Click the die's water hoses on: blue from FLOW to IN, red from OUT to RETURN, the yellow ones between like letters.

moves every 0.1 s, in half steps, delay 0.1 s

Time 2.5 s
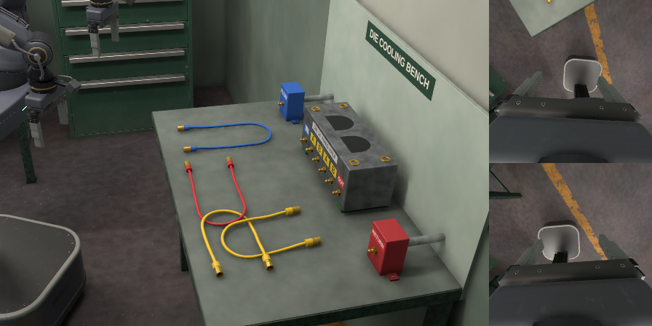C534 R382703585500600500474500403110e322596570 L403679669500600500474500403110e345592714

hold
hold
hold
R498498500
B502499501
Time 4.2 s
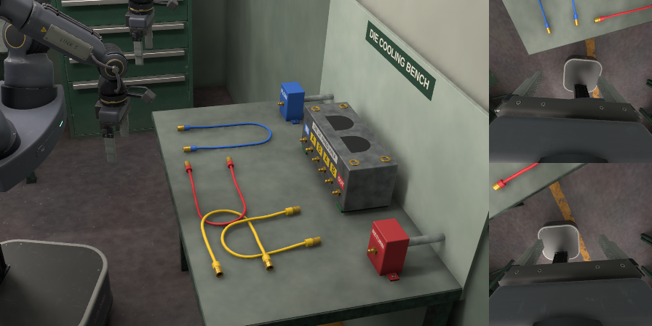C534 R439703567500600500496500400110e379597542 L440679654500600500496500400110e372592687

B560465538
B559465538
B559465538
B558466537
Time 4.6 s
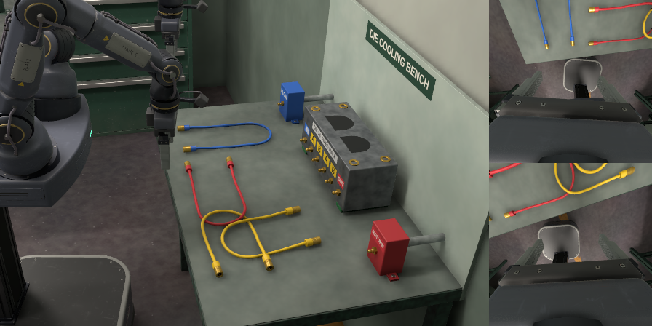C534 R466703564500600500507500400110e413597531 L458679651500600500507500400110e389592675

B555467535
B553468534
B548471531
B543474527
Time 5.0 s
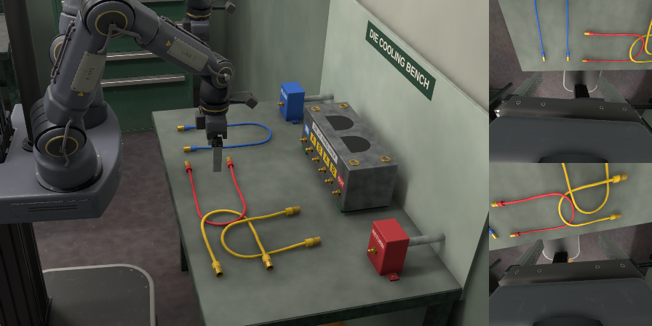C534 R493704563500600500517500401110e444597525 L477679649500600500517500401110e405592665

B538477525
B533480522
B526484517
B521487513
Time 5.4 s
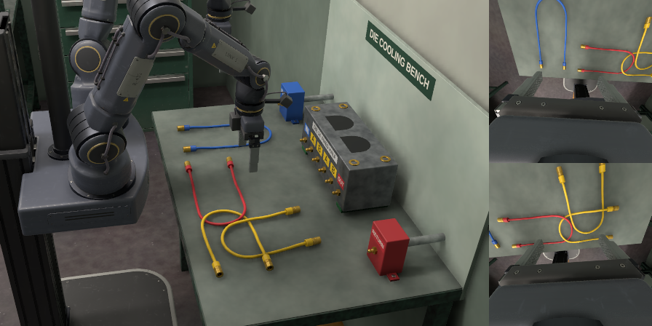C534 R511703564500600500523500403110e464597523 L488679649500600500523500403110e416592661

B514491509
B507496505
hold
hold
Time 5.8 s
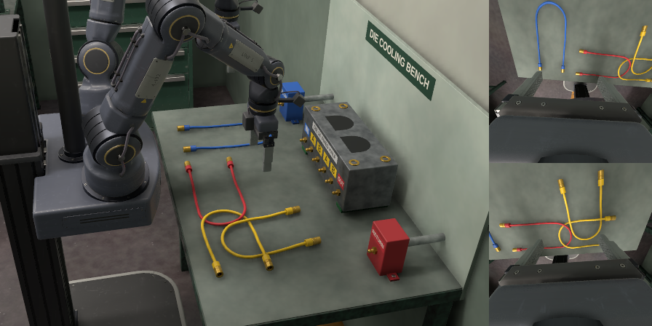C534 R515703565500600500525500403110e469597523 L491679649500600500525500403110e419592659

hold
hold
hold
hold
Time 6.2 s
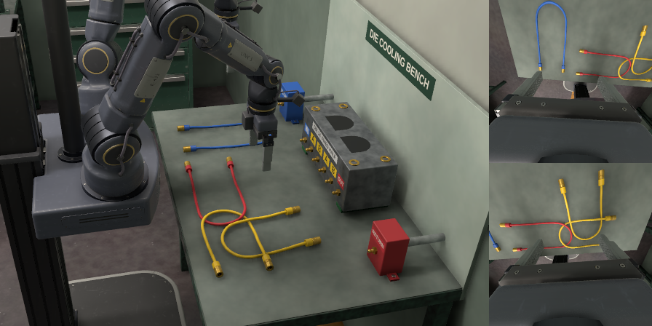C534 R515703565500600500525500403110e470597523 L491679649500600500525500403110e419592660

hold
L498500500500498500500
L496504499500492498495
L492512499500480498500
L488522500501466496465
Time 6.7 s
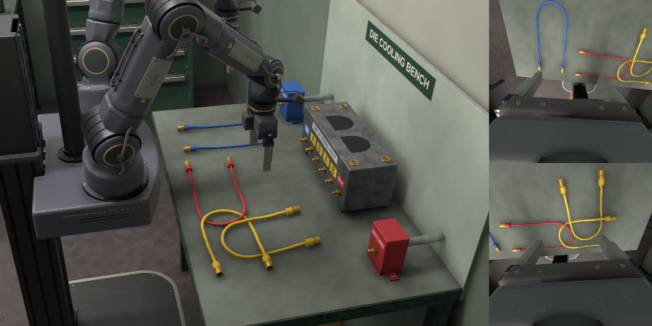C534 R515703565500600500525500403110e470597523 L491681649501600500532500405110e418592659

L484534501503448494500
L479542503505436495460
L477550502505426493460
L476552500507420493470
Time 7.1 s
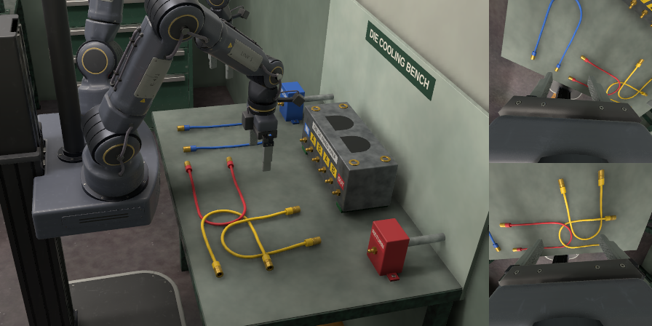C534 R515703565500600500525500403110e470597523 L487690650504600504572500430055e418592659

L473554502507416495500
L473556502509414495500
L475554502509416497500
L475552502508416499500
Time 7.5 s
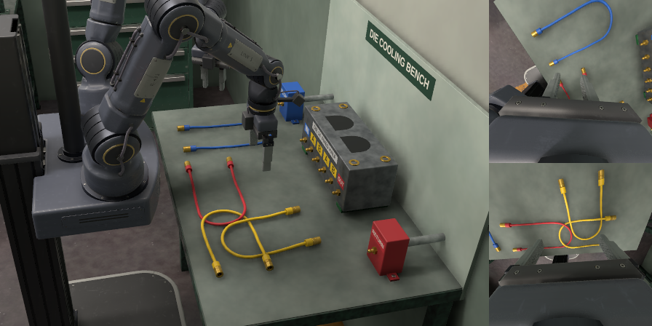C534 R515703565500600500525500403110e470597523 L482702650502599513599500486039e424592656

L473556502510414500500
L473554502510416502500
L473554502510416504500
L473556502510414504500
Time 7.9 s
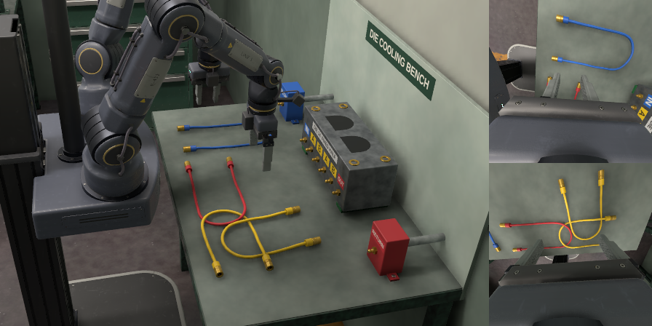C534 R515703565500600500525500403110e470597523 L476717651488598518583500556039e437594649

L475554502507416505500
L474554500505416507500
L474554500505416507500e567532458
L474554500505416509500e570538444
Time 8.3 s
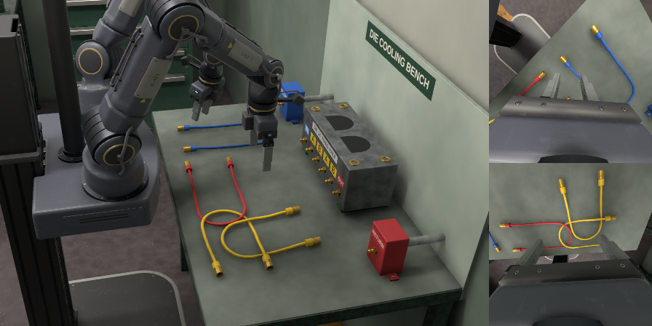C534 R515703565500600500525500403110e470597523 L471727651475596511540500591039e451600642

L476550500503422509500e564542456
L480546501501428506500e557544473
L484538501499442504500e546538481
L488526500499460504500e535530485
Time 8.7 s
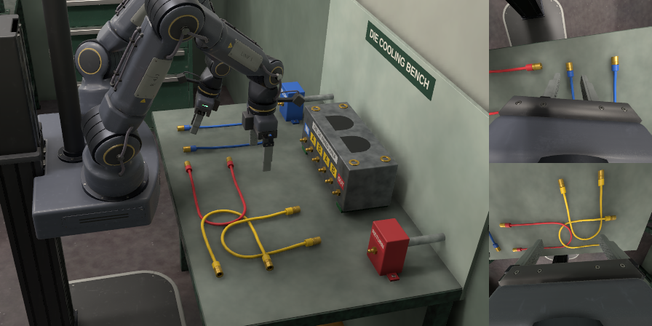C534 R515703565500600500525500403110e469597523 L467738651467594496488500599039e464609634

L492514499500476502500e520520489
L494506499500488500500e509510491
L496502499
hold
